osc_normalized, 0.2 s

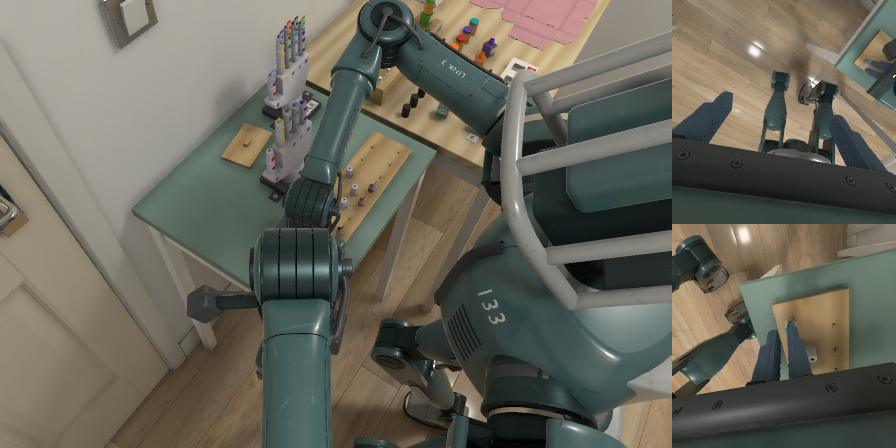R 367 -70 66, 0 0 -100, 96 -29 0, 10. L 316 156 310, 0 0 -100, 0 -100 0, 110. Base. Camera 259 336 877, 9 -53 -84, -97 -25 5

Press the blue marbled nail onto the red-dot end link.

[0.008, -0.021, -0.085, 0.000, 0.000, 0.007, 0.86, 0.000, 0.000, 0.000, 0.000, 0.000, 0.000, -1.00, 0.000, 0.000, 0.000]
